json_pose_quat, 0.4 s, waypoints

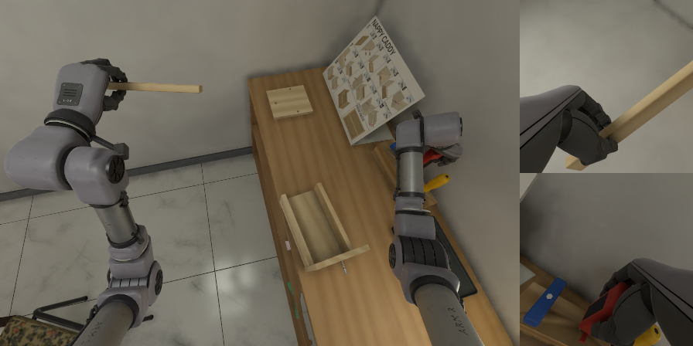R 574 -537 960, -1 -1 -100, 22 -98 0, 35, tips 15 20 124, 23 71 125, 5 71 125, -13 71 122, -32 65 109. L 581 294 1248, 74 4 -68, -68 9 -73, 8, tips 15 -35 124, 21 -58 125, 5 -58 125, -12 -58 122, -30 -57 109. Base. Head 0 66. Camera 219 0 1608, 41 0 -91, 0 -100 0
{"right": {"position": [0.574, -0.537, 0.960], "rotation": [0.003, 0.994, 0.111, -0.005], "gripper": 0.035, "thumb": [0.015, 0.020, 0.124], "index": [0.023, 0.071, 0.125], "middle": [0.005, 0.071, 0.125], "ring": [-0.013, 0.071, 0.122], "little": [-0.032, 0.065, 0.109]}, "left": {"position": [0.581, 0.294, 1.248], "rotation": [0.308, -0.622, 0.672, -0.258], "gripper": 0.008, "thumb": [0.015, -0.035, 0.124], "index": [0.021, -0.058, 0.125], "middle": [0.005, -0.058, 0.125], "ring": [-0.012, -0.058, 0.122], "little": [-0.030, -0.057, 0.109]}, "base": [0.000, 0.000, 0.000], "head": [0.000, 1.150]}

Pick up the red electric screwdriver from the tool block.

{"right": {"position": [0.576, -0.537, 1.022], "rotation": [0.007, 0.994, 0.111, -0.006], "gripper": 0.020, "thumb": [0.020, 0.068, 0.102], "index": [0.021, 0.043, 0.115], "middle": [0.005, 0.055, 0.120], "ring": [-0.012, 0.062, 0.120], "little": [-0.032, 0.064, 0.109]}, "left": {"position": [0.582, 0.294, 1.249], "rotation": [0.308, -0.622, 0.672, -0.259], "gripper": 0.000, "thumb": [0.022, -0.078, 0.099], "index": [0.019, -0.027, 0.107], "middle": [0.005, -0.049, 0.121], "ring": [-0.012, -0.054, 0.120], "little": [-0.030, -0.054, 0.108]}}
